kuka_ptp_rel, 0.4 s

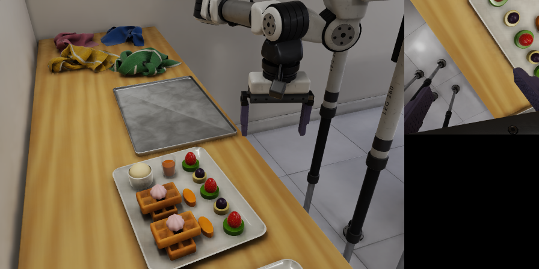R joints 10 101 -78 112 -75 97 25, 538 326 174, 0 0 -100, 98 -18 0, 110. Torso joints 636. Base. Camera 799 929 583, -15 -82 -55, -98 19 -2

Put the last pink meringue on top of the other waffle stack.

END
